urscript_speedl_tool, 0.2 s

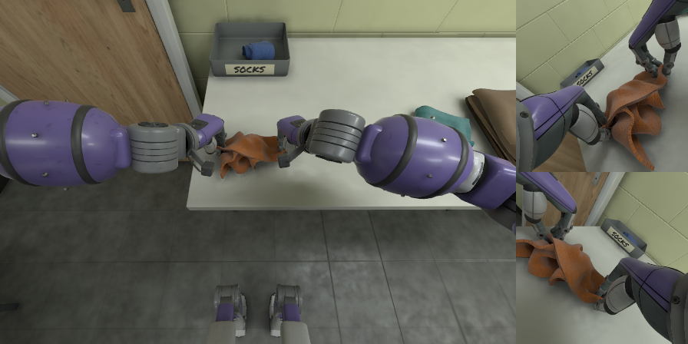R 70 436 295, -2 100 5, -31 -5 95, 5, tips 15 35 126, 21 53 126, 4 55 125, -12 52 122. L -101 433 306, 6 98 17, -34 18 -92, 5, tips 15 -33 125, 21 -53 126, 4 -53 126, -12 -53 122. Base. Head 0 62. Camera 1253, 0 88 47, 100 0 0

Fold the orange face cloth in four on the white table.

speedl(in_tool([0.000, 0.000, 0.000, 0.00, 0.00, 0.00]), a=5) # right
rq_move(255) # right
set_thumb([-0.002, -0.016, 0.002]) # right
set_index([0.001, 0.015, 0.001]) # right
set_middle([0.000, -0.014, 0.001]) # right
set_ring([0.000, -0.009, -0.005]) # right
speedl(in_tool([0.000, 0.000, 0.000, 0.00, 0.00, 0.00]), a=5) # left
rq_move(255) # left
set_thumb([0.004, -0.015, -0.002]) # left
set_index([0.001, 0.021, -0.006]) # left
set_middle([0.000, 0.017, -0.003]) # left
set_ring([0.000, 0.015, 0.000]) # left
set_base([0.000, 0.000, 0.00])
set_head([0.00, 0.00])
